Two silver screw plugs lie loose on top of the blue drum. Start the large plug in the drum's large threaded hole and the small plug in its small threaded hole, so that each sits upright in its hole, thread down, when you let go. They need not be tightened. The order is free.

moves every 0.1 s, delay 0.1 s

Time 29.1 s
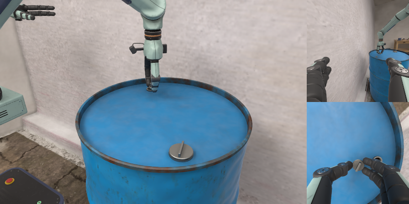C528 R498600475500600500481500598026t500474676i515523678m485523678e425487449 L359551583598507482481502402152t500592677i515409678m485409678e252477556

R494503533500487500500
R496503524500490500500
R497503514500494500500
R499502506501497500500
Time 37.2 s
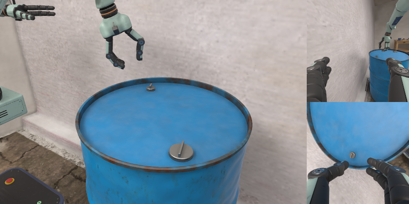C528 R476578481532594512406533491049t500463677i515535678m485535678e375491506 L358551583598507481481502402152t500592677i515409678m485409678e252477555

done
